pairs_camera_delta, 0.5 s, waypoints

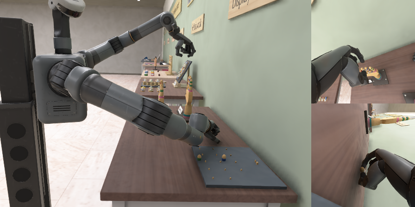R 298 173 1083, 70 65 29, -1 -40 92, 3, tips 17 31 108, 25 58 109, 6 44 74, -13 40 66. L 160 -257 1247, -3 97 23, -95 5 -32, 14, tips 17 -25 107, 26 -68 110, 6 -44 75, -13 -40 67. Base. Camera 1156, 3 -97 -23

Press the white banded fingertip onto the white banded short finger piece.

R: position x=+1 y=-1 z=-1 rotation rx=-0.1 ry=+0.0 rz=+0.0 grip=-3 thumb thumb_x=+1 thumb_y=+3 thumb_z=-2 index index_x=+0 index_y=-2 index_z=-2 middle middle_x=+0 middle_y=+0 middle_z=-5 ring ring_x=+0 ring_y=+0 ring_z=-5 | L: position x=+0 y=+0 z=+0 grip=-1 thumb thumb_x=+0 thumb_y=+0 thumb_z=+0 index index_x=+0 index_y=+0 index_z=+0 middle middle_x=+0 middle_y=+0 middle_z=+0 ring ring_x=+0 ring_y=+0 ring_z=+0 | base forward=+0 left=+0 turn_left=+0.0
